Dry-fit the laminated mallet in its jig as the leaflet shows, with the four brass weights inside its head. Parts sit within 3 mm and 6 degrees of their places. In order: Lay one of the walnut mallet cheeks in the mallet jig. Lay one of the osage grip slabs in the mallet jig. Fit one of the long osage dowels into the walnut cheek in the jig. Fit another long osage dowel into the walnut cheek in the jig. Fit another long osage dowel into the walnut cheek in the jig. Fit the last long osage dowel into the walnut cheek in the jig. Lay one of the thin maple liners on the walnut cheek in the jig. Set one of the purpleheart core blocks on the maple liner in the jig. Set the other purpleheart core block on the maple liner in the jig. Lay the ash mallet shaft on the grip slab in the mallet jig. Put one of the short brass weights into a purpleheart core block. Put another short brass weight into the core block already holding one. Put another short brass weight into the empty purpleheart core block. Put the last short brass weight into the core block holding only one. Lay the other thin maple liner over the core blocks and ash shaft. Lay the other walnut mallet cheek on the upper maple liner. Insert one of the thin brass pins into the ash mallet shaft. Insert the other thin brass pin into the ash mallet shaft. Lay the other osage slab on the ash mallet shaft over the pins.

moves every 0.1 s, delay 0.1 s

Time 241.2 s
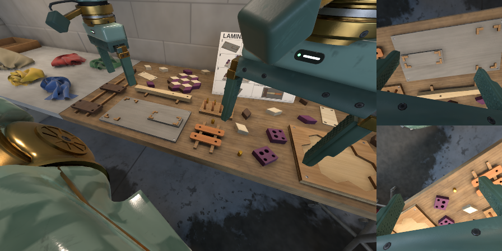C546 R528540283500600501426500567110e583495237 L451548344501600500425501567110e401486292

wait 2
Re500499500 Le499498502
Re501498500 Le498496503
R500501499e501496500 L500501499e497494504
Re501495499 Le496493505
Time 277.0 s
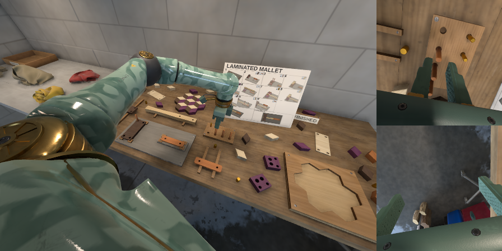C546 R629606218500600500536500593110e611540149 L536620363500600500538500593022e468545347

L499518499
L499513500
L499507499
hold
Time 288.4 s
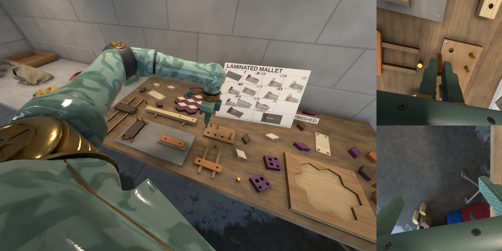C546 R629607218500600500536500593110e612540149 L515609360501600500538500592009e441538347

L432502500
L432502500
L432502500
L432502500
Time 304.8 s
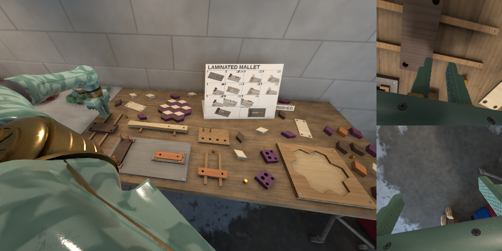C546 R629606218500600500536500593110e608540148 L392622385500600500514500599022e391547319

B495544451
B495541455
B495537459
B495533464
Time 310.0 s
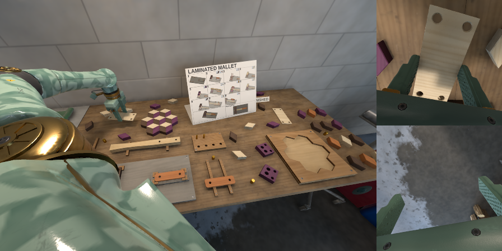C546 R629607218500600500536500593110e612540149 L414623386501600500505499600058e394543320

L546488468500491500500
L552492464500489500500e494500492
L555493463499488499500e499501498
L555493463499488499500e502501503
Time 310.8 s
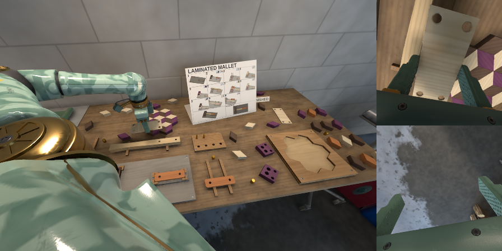C546 R629606218500600500536500593110e611540149 L458615355501600501471500596058e396542322

L556493462500486499500
L556493462500486499500
L556493462499487499500e543499533
L555493462499487499500e551496533
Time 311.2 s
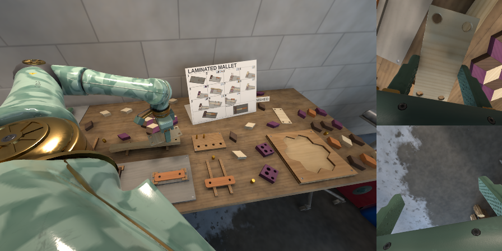C546 R629606218500600500536500593110e611540149 L482612339501600501451500587058e410543335

L554493463500487499500
L555493462499487499500
L555493462499488499500
L554493463499489499500
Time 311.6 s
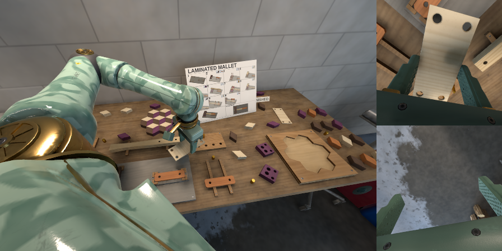C546 R629606218500600500536500593110e611540149 L505609323501600501435500576058e437540347

L552495464499490499500
L549497466500491499500
L538503473500493499500
L525508481499495499500
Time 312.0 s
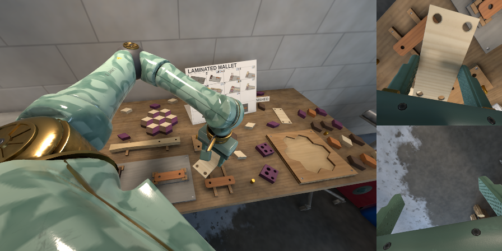C546 R629606218500600500536500593110e611540149 L523608310501600501427500568058e460538348

L512507490
L504502497
hold
hold
L500500500
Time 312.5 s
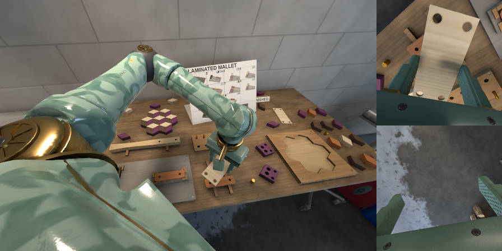C546 R629606218500600500536500593110e611540149 L528610307502600500425501566058e469539347

hold
hold
L500500500
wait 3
B500500502
B499501509
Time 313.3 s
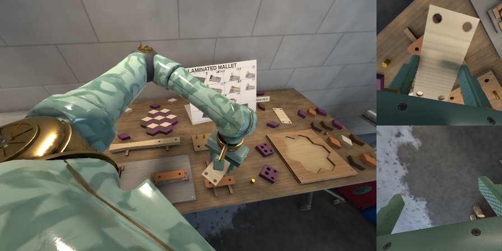C546 R629606218500600500536500593110e611540149 L528610307502600500425501566058e469539347

B498502520
B497504531
B497505541
B496506550
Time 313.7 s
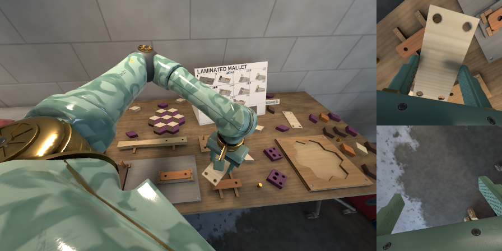C546 R629606218500600500536500593110e611540149 L528610307502600500425501566058e469539347

B495507557
B494508564
B494508570
B493508575
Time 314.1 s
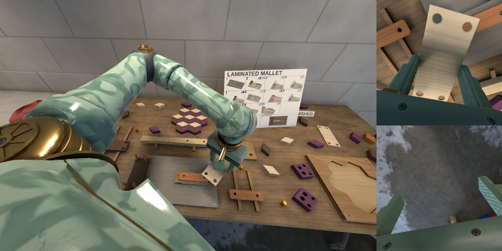C546 R629606218500600500536500593110e610540146 L528610307502600500425501566058e473539347

B493509578
B493509579
B493509579
B493509578
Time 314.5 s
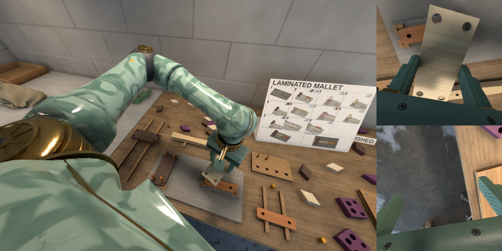C546 R629606218500600500536500593110e611540149 L528610307502600500425501566058e469539347

B493509575
B493508571
B494508565
B495507558
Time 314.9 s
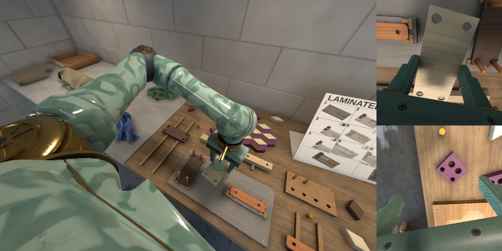C546 R629606218500600500536500593110e610540146 L528610307502600500425502566058e473539347

B496506550
B497505541
B497504532
B498502522
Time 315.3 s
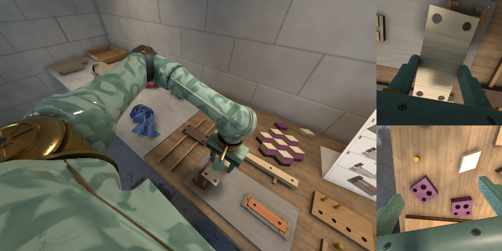C546 R629606218500600500536500593110e611540149 L528610307502600500425502566058e469539347

B499501511
hold
hold
hold
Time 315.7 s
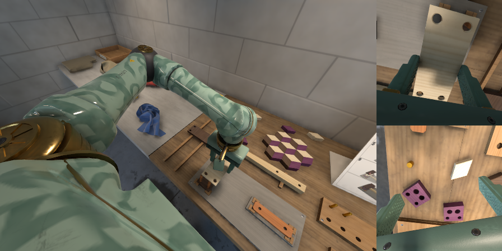C546 R629606218500600500536500593110e611540149 L528610307502600500425501566058e469539347

hold
L497508503
L494516505499500501500
L492520506
L493520506
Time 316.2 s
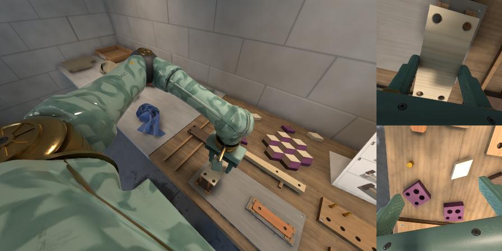C546 R629606218500600500536500593110e611540149 L527615308501600499425501566058e467543347

L495517504
L498512501500500500500
L500506500
L500502500
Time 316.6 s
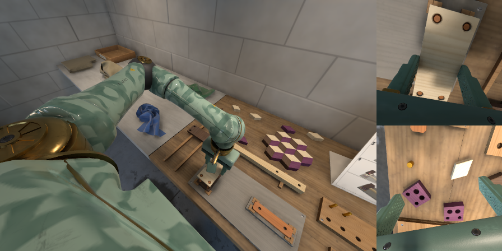C546 R629606218500600500536500593110e611540149 L525621310501600499424501566058e466547347

hold
hold
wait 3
L499499499
hold
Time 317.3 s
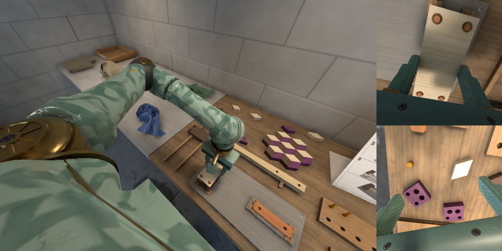C546 R629606218500600500536500593110e611540149 L525622310501600499424501566058e466547347

L500499500
hold
hold
hold
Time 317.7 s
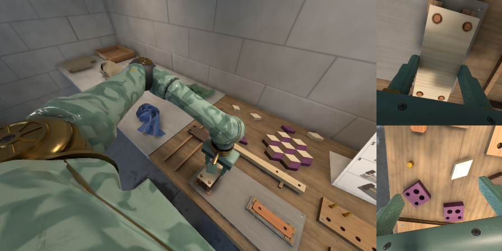C546 R629606218500600500536500593110e611540149 L525622310501600499424501566058e466547347

L499507499
L499514499
L500517500
L500518500
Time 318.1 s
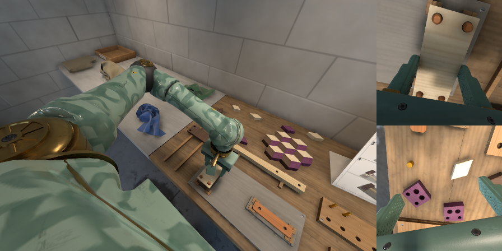C546 R629606218500600500536500593110e611540149 L525625310501600499424501565058e466550347

L500516500
L499513499
L499507499
hold
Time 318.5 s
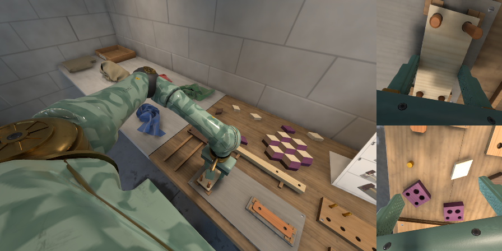C546 R629606218500600500536500593110e611540149 L525632310501600499424501565058e467554346

L499501500
hold
R500500498500502500470 L499501500499500500517
R503501487500514500500
R506502475500527500500
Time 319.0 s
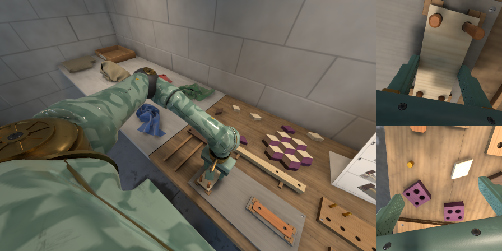C546 R629606217500600500540500592082e610540147 L525632310501600498424502565075e466554346

R507506471500533500500 L500499499
R507510473500535500500
R507512475500536500500
R506513476499536500500 L500497501
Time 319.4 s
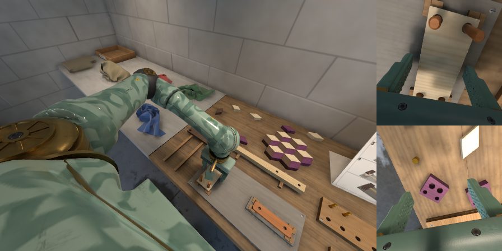C546 R632610205500600500579500561080e604542139 L525632310501600498424502565075e466554346

R505514475499535500500 L498482502
R506516476500534500500 L494468506
R505520480500528499500e491504492 L479466518
R503520487500520499500e495505497 L464471531500500501500
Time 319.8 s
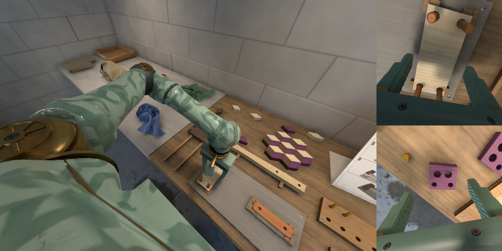C546 R635617195499600500599501514080e600543135 L523623312501600498425502566075e459547348

R500512494500510500500 L456477539
R499503498500503500500 L454481541
L453483541501500501500
L452483542
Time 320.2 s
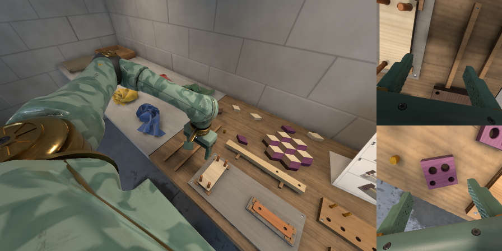C546 R635621192500600500600500500080e599544134 L505614328501600498425502566075e433541345

R500500500 L453484542
L453484541
L455486540
L457489537
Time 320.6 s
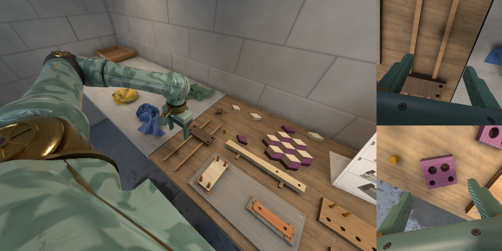C546 R635621192500600500600500501080e599544134 L485606346501600499425501566075e412540336

L466497529
L476503521
L488504511
hold
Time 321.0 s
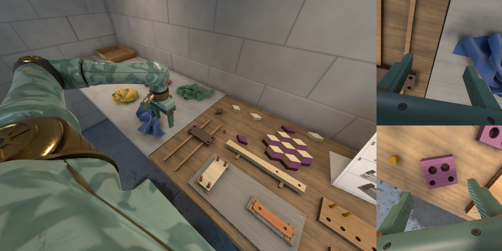C546 R635621192500600500600500501080e600544134 L473606357501600499425501566075e405541331

L499500500
hold
R500501500
R500511501
R501522501
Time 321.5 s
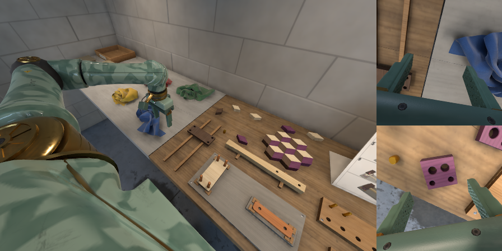C546 R635621192500600500600500501080e600544134 L472606358501600500425501566075e405541331

R502527502
R501528502
R501524501
R500518500
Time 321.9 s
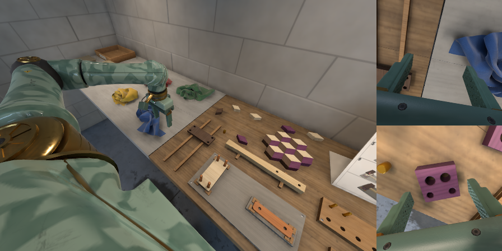C546 R636634193500600500600500501080e604544139 L472606358501600500425501566075e405541331

R499510500
hold
hold
hold
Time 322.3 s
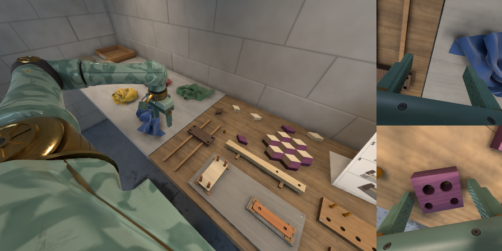C546 R636638193500600500600500501080e605544141 L472606358501600500425501566075e405541331

hold
R500499500500500500460
R500499500500500500460
R500500500500500500460
R500500499500500500490
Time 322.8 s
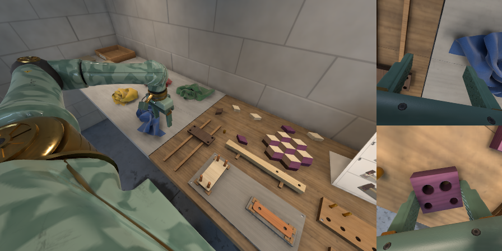C546 R636637193500600500600500501058e605544141 L472606358501600500425501566075e405541331

R500497499500500500490
R500483500500500500490
R500468500
R498464502500499500500
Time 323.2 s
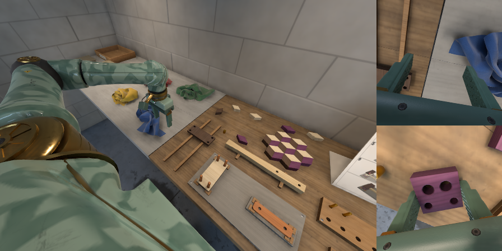C546 R636633193500600500600500501058e603544137 L472606358501600500425501566075e405541331

R494468506499496500500
R486475519499491500500
R476481533500486500500
R468487543500481500500
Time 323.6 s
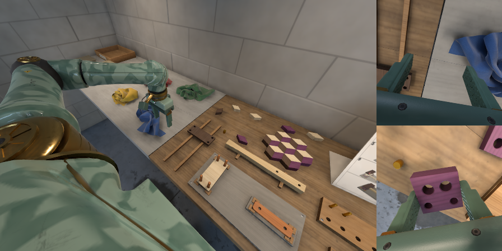C546 R632620199500600500599500510058e603543138 L472606358501600500425501566075e405541331

R463491548500477501500
R462492551500475501500
R462493551500474501500e527495545
R462493551500473501500e526493552
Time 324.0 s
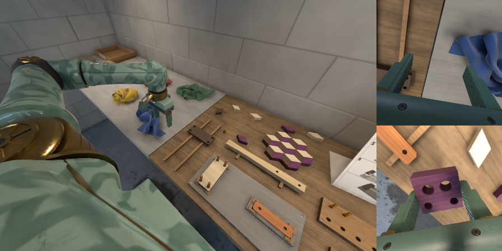C546 R616616220500600499590500543058e614542154 L472606358501600500425501566075e405541331

R462492552501472500500
R462493551501471500500
R462492551500471501500
R461492551500471501500
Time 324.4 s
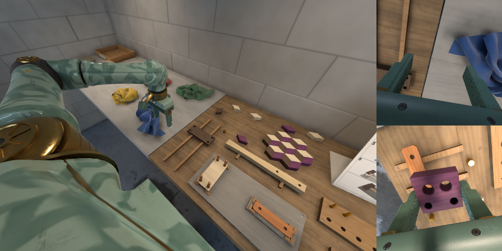C546 R600613242501600499564500577058e622539181 L472605358501600500424501566075e405541331

R461493552501470501500
R462493552501469501500
R462493552500470501500
R462492552500470501500
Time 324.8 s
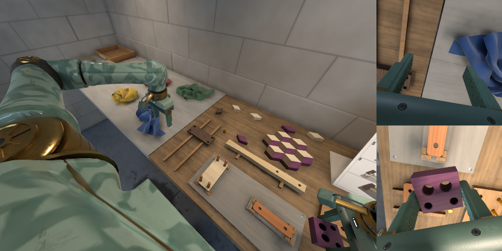C546 R586610262501600499529501596058e621537203 L472605358500600500424501566075e405541331

R462492552501470501500
R462492552501471501500
R462492552501472500500
R462492552501472500500
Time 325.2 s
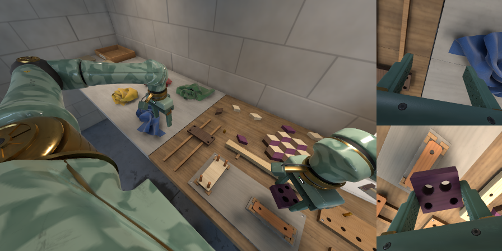C546 R569607284501600498485502599058e611534230 L472605358500600500425501566075e405541331

R463492552501473501500
R463492552501475501500
R463493552501477501500
R464497550501479500500
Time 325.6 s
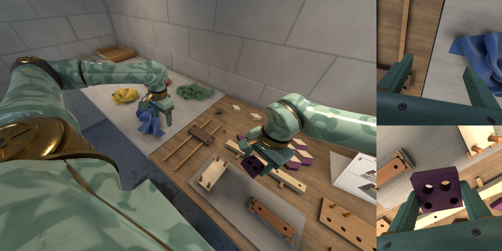C546 R551603309501600498444502583058e587532254 L472605358500600500425501566075e405541331

R468503545501481500500
R479512529502488500500
R491519514502495500500
R500514505501498501500
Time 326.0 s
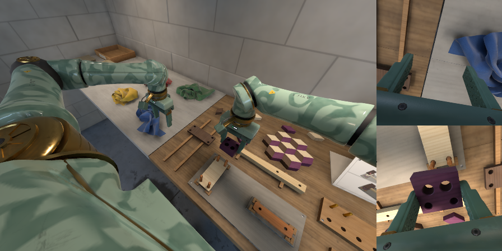C546 R540605324501600498427502568058e572535262 L472606358501600500425501566075e406541331

hold
hold
hold
R495507493
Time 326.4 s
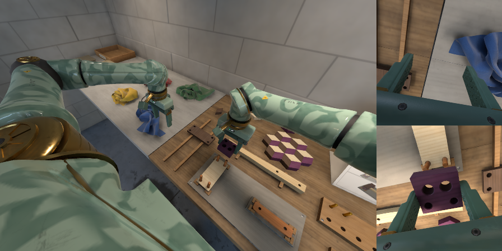C546 R539609326500600499426501567058e571538263 L472605358501600500425501566075e405541331

R490514486501501499500
R488516485
R489514487
R494512492
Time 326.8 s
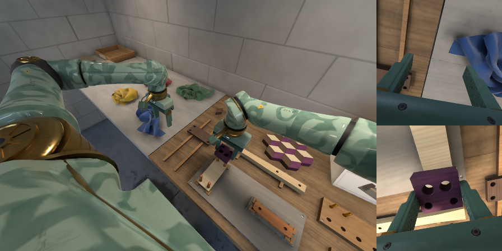C546 R535615321501600500426501567058e573541263 L472605358501600500425501566075e405541331

R498510497
R500508499
R500507499
R500505499
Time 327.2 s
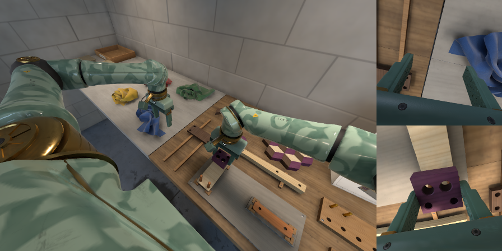C546 R534619319501600500426501567058e573543262 L472605358501600500425501566075e405541331

hold
hold
R502496501
R505489503
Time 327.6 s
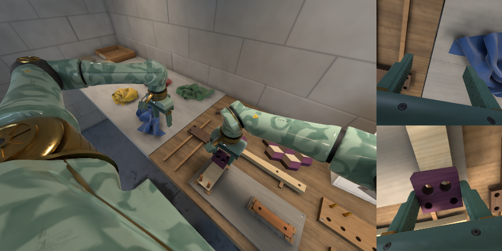C546 R534619320501600501426500567058e573542263 L472605358501600500425501566075e405541331

R510488510
R515494516
R516498518
R514499516
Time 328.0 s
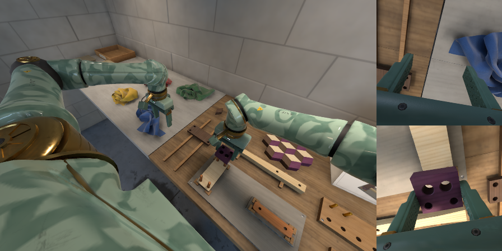C546 R539615325501600500426501567058e570542263 L472605358501600500425501566075e405541331

R509498510
hold
hold
hold
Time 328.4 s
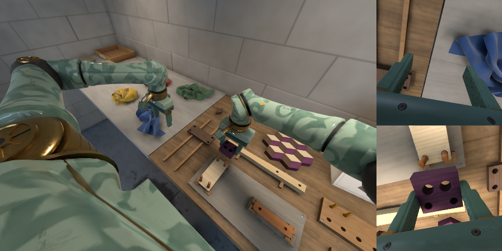C546 R542615328501600500426501567058e569542264 L472605358501600500425501566075e405541331

R492501490500501501500
R483502481
R481502478
R483502480500499501500e509502496
